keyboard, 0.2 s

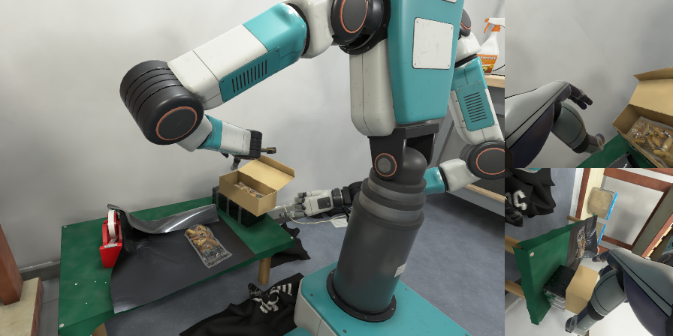R 176 497 785, -58 41 70, -77 0 -64, 73, tips 15 -13 121, 22 117 113, 7 33 70, -7 28 65, -16 31 56. L -52 355 840, -19 87 46, 32 49 -81, 60, tips 15 -10 122, 24 -85 123, 6 -85 123, -9 -31 78, -18 -32 70. Camera 622, 3 42 91, 100 -6 0

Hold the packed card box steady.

esc
